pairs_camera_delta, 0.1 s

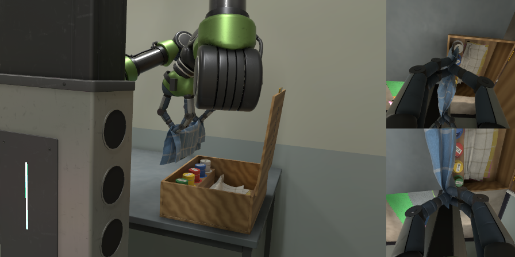R -44 -2 940, -5 98 18, 94 11 -32, 0, tips 0 -10 142, 12 2 144, -12 2 145. L 18 -30 1117, -5 98 18, 94 11 -32, 0, tips 0 6 141, 12 -7 145, -12 -5 145. Base. Camera 1200, 5 -98 -18

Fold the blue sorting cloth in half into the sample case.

R: position x=+30 y=+4 z=-15 rotation rx=-0.4 ry=+0.2 rz=-1.3 thumb thumb_x=+0 thumb_y=+15 thumb_z=-8 index index_x=+0 index_y=-12 index_z=-6 middle middle_x=+0 middle_y=-14 middle_z=-7 | L: position x=+31 y=+3 z=-17 rotation rx=-0.5 ry=+0.2 rz=-1.4 thumb thumb_x=+0 thumb_y=-14 thumb_z=-7 index index_x=+0 index_y=+15 index_z=-8 middle middle_x=+0 middle_y=+13 middle_z=-6 | base forward=+0 left=+0 turn_left=+0.0
